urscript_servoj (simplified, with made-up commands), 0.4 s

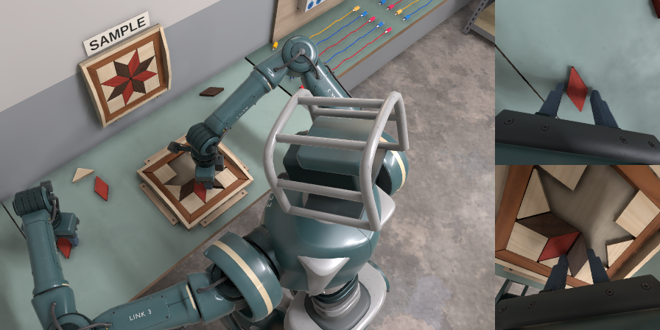R joints 117 1 -111 101 -66 72 45, 351 45 30, 1 -9 -100, 71 -70 7, 33. L joints 88 72 -85 91 -90 94 -24, 453 437 20, 0 0 -100, -68 -73 0, 46. Torso joints 256. Base. Camera -122 422 1051, 36 -40 -84, -67 -74 6
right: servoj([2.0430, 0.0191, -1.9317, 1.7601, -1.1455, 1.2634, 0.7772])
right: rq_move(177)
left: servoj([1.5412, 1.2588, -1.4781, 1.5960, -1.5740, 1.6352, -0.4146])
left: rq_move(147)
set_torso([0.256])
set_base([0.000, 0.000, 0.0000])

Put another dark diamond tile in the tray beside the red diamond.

right: servoj([2.0432, 0.0181, -1.9321, 1.7693, -1.1482, 1.2582, 0.7867])
right: rq_move(195)
left: servoj([1.5376, 1.2577, -1.4787, 1.5949, -1.5752, 1.6319, -0.4145])
set_base([0.000, 0.000, 0.0001])
